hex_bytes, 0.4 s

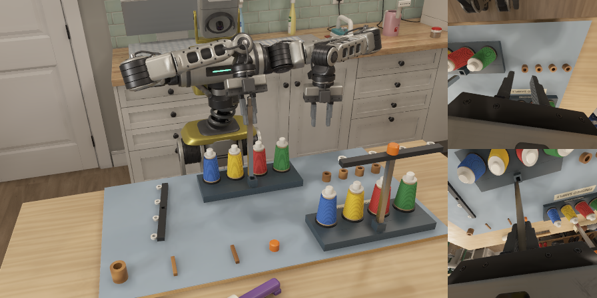R 52 503 1037, 10 91 -41, 98 -1 22, 14. L 281 578 1157, 0 99 -10, 100 0 -4, 34. Base. Camera 1652, -2 50 87, 100 4 0

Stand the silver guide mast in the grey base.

884866844800800800FFF800800800800800800B12800800800
